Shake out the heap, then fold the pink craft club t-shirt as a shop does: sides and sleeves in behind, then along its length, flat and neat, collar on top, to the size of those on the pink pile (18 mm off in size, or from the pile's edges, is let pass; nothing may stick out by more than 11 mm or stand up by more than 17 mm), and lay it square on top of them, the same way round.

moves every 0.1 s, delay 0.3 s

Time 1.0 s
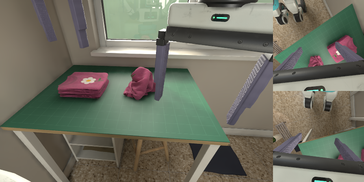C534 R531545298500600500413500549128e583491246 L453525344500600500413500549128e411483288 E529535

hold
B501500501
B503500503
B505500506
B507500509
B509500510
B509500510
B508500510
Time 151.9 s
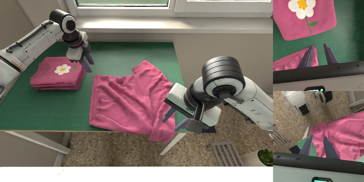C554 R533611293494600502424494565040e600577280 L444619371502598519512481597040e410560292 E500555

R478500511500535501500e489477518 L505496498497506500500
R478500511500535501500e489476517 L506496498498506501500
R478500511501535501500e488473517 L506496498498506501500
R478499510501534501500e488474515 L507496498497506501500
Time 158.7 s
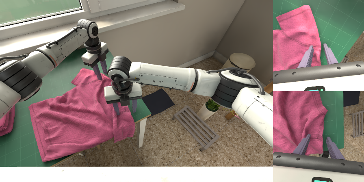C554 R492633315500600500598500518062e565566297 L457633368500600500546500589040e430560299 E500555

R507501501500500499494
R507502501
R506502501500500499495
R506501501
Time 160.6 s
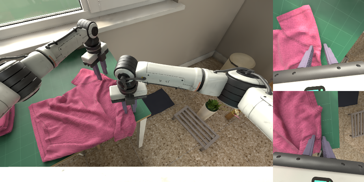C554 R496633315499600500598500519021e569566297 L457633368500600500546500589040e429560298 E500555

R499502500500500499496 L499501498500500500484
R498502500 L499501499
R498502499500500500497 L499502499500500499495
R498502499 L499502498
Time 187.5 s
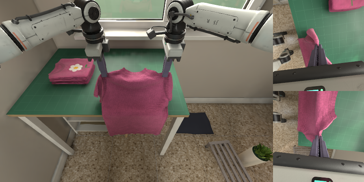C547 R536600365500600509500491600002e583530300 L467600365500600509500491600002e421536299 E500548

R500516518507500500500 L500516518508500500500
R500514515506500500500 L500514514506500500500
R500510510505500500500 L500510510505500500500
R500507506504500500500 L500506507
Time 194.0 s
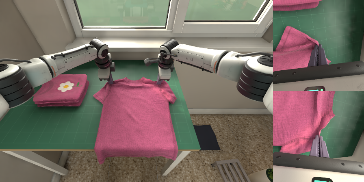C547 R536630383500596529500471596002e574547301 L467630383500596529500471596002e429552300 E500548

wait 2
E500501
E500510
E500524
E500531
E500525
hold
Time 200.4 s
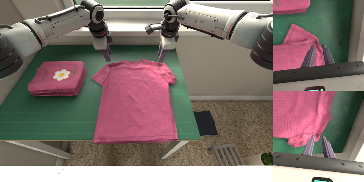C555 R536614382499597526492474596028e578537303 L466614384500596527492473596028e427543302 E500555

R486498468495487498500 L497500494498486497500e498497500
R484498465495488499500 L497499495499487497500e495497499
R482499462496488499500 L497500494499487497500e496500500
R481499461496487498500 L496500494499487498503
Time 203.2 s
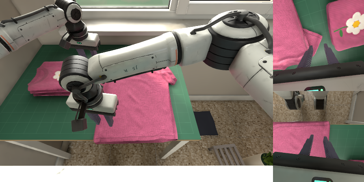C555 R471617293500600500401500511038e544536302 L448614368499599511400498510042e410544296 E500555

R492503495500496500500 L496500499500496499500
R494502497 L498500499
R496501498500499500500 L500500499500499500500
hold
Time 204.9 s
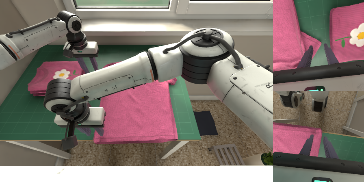C555 R463628287500600500400500500038e535543298 L446626365500600505400500500042e411550295 E500555

R500500500500500500497e505526495
R499503500e503520495 L500503500499500500497
R499507499e500511496 L500508499
R499507498 L501510498
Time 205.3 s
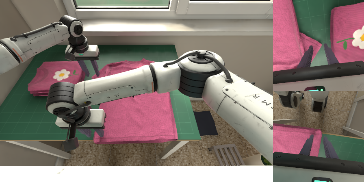C555 R463628287500600500400500500038e537555297 L446628365500600505400500500042e411551295 E500555

hold
L500501500
hold
hold
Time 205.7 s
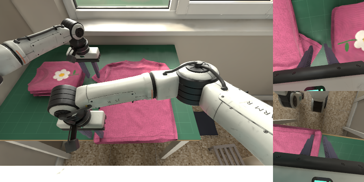C555 R463631286500600500400500500035e537558295 L446631365500600504400500500039e412552295 E500555

hold
R500501500 L500502500
R500503500 L500503500
R500505500 L500505500
R500506500 L500506500
R500505500 L500505500
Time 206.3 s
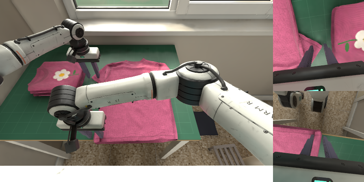C555 R463631286500600500400500500035e537558295 L446631365500600504400500500039e412552296 E500555

R500504500 L500504500
hold
R500502500
hold
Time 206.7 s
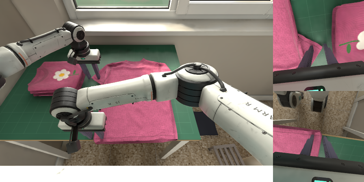C555 R463633286500600500400500500035e537559295 L446633365500600504400500500039e413553295 E500555

hold
R501502500500500501495 L501502500500500500495
R502502500500500501490 L502502500500500500489
R503502500500500500500 L503502500
R504502500500500500485 L504502500499500500484
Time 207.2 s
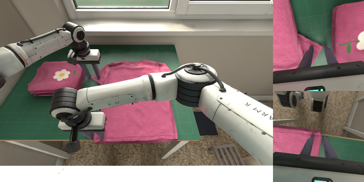C555 R463633287500600500400500500035e537559295 L446633365500600504400500500039e413554296 E500555

R503502500 L504502500
R502502500500500500493 L501502500500500501492
R503502500 L502502500
R503502500499500500496 L502502500500500500495
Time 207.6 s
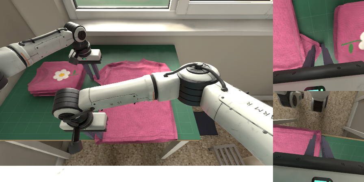C555 R464633287500600501400500500020e538559296 L447633365500600503400500500023e414554296 E500555

R503502500 L503502500
R503502500500500500497 L503502500500500500497
R504502500 L503502500
R504502501 L503502500500500500495
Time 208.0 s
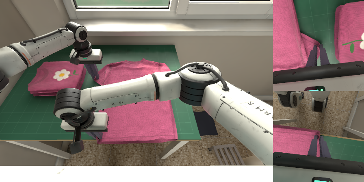C555 R465633287500600500400500500009e539559296 L448633365500600504400500500010e414554296 E500555

R504502501 L504502500
R504502500 L504502500
hold
R503502501
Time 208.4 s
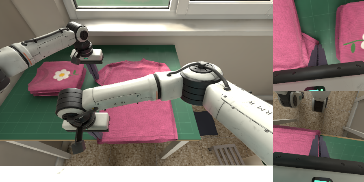C555 R466633287499600500400499500004e540559296 L449633365500600504400500500002e415554296 E500555

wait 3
L501500500
L500498501
R502501501 L498495502
L495492503
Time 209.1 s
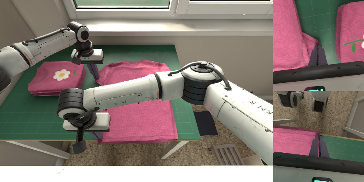C555 R466633286499600500400499500004e541559296 L449633365500600504400500500002e415554297 E500555

R502500500 L494491504
R502499500 L494491505
R501499500500500500495 L494492505
R500498501 L494492505
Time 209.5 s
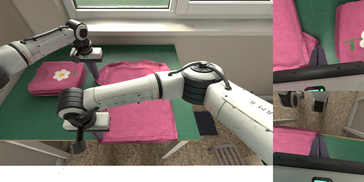C555 R466633286499600500400499500004e541559296 L448631366500600504400500500002e415552297 E500555

L494492506
R500499500 L494493506
R500499500 L495496505
L496497504
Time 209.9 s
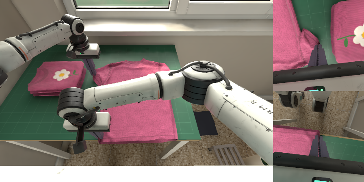C555 R466632287500600500400500500002e541558297 L445627368500600504400500500002e415550297 E500555

R500499500
hold
hold
hold
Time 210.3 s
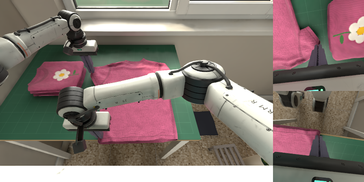C555 R466632287500600500400500500002e541558297 L444625370500600504400500500002e416550298 E500555

hold
L500499500
R500499500500500501500 L500497500
R500499500500500502500 L500494500
R500498500500500503500 L501493500501500500500
R500497499500500504500 L502491500
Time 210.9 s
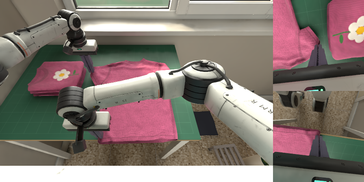C555 R467632287499600500400499500002e541558297 L444625370500600504400500500002e416549298 E500555

R500497499500500504500 L502489500501500500500e496493500
R501496500500500505500 L503488500e497491500
R501496500499500506500 L505487500501500500500
R502496500499500507500 L507485500
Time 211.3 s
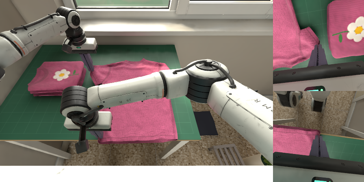C555 R467631286495600500400495500002e545558298 L444621370500600505400500500002e414547298 E500555

R503496500500500507500 L508484500501500500500
R503495500500500508500 L511483500502500500500
R504494500500500508500 L514483500502500500500
R505495500500500508500 L517485500502500500500
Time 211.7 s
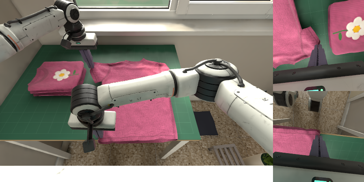C555 R467629286485599500401485500002e552559299 L447615370500600506400500500002e414544298 E500555

R505495500499500509500 L519486500
R505495500499500509500 L520487500502500500500
R506495500500500508500 L522488500
R507496500500500508500 L523490500502500500500
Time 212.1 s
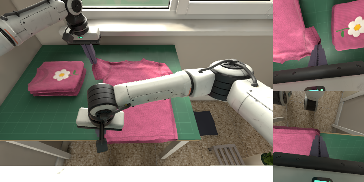C555 R469627286474596500404474500002e563561299 L453608370500600509400500500002e415542299 E500555

R507497500500500508500 L525492500
R507497500500500509500 L526494500502500500500
R507497500500500509500 L527495501e515493504
R507498500500500508500 L527497501502500500500e517496505
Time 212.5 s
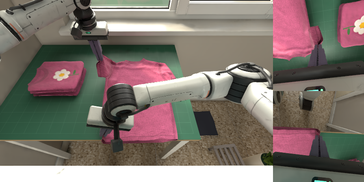C555 R472625287461592500408461500002e574563298 L463603370500599512400500500002e420540301 E500555

R507498500500500508500 L527498500502500500500e516497504
R508499500500500509500 L527501499502500500500e517500504
R508499500500500509500 L527502500502500500500
R507500500500500509500 L528505500
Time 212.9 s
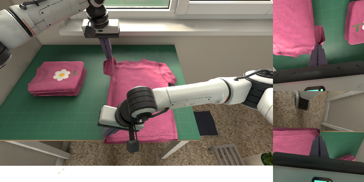C555 R475624287450587500413450500002e585566294 L474602370500599514400500500002e427539303 E500555

R507500499499500508500 L527506500502500500500
R507501500500500508500 L526508500502500500500
R507501500500500509500 L524509500502500500500
R507502499500500509500 L523511500502500500500
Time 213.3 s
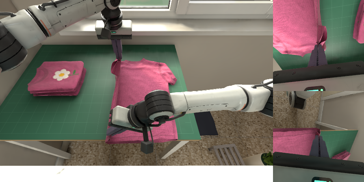C555 R478623287439579500421439500002e596568288 L486603370500599517400500500002e436539304 E500555

R507503500500500508500 L522513500502500499500
R506503500500500508500 L521514500502500499500
R505503500500500508500 L519515500502500500500
R505504500500500508500 L518517500502500500500
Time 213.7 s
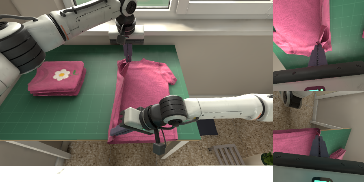C555 R481624286430571500429430500002e605570282 L497607370500598520400500500002e444542304 E500555

R505505500500500508500 L516518501502500500500
R503504500499500507500 L512518501502500500500
R502504500500500505500 L509517500502500500500
R502504500 L507515500502500500500
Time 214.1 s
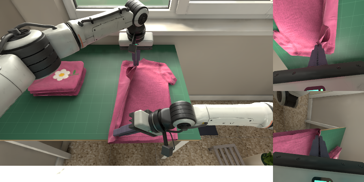C555 R484625287422562500438422500002e611570276 L505614370500598522400500500002e451546303 E500555

R502504500 L506514500e506504498
R501503500 L504513500501500500500e505502499
R501503500 L502511500501500500500
R500503500 L502509500
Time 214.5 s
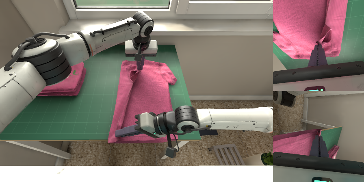C555 R485627286418557500443418500002e612570275 L509621370500597525400500500002e455549302 E500555

L501508500501500500500
R500501500 L501506500
R500501500 L500504500
R500501500 L500502500
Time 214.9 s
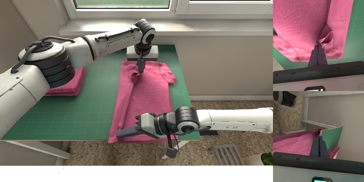C555 R485628286418557500443418500002e612570275 L510626370500597525400500500002e456550301 E500555

hold
hold
hold
hold
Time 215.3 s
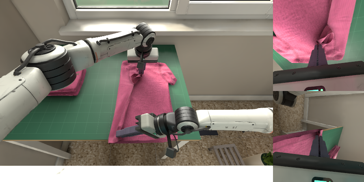C555 R485629286418557500443418500002e612571275 L510628370500597526400500500002e456551301 E500555

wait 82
L498497500
L496494500
L493490501
L490487501
L486484501
L484482500
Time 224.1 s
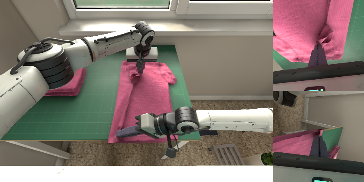C555 R485629286418557500443418500002e612571275 L509625370500596526400500500002e454550302 E500555

L483482501
L482483501
L481485501
L480486501499500500500
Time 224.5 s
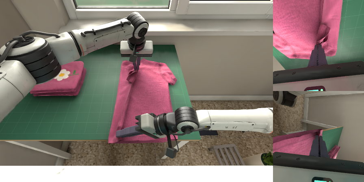C555 R485629286418557500443418500002e612571275 L502618370500596526400500500002e445547303 E500555

L479488501498500500500
L479490500497500500500
L478491500497500500500
L477491500497500500500e486492500
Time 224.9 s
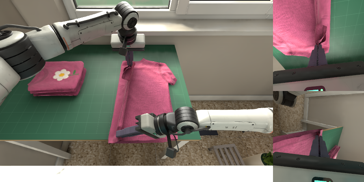C555 R485629287418557500443418500002e612571275 L493611371500597525400500500002e437544303 E500555

L476492500496500500500
L477493500496500500500
L479496500496500500500
L482497500
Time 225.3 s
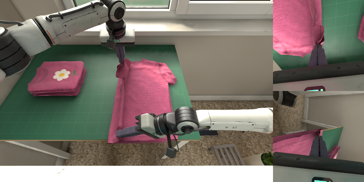C555 R485629286418557500443418500002e612571275 L485608371500598521400500500002e432542303 E500555

L487498500498500501500
L491498500
L496499500
hold
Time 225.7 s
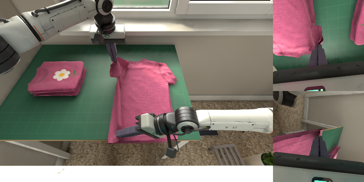C555 R485629287418557500443418500002e612571275 L476606370500599516400500500002e427541302 E500555

hold
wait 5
L500500500500499500500
L501501500
L501501501501498500500
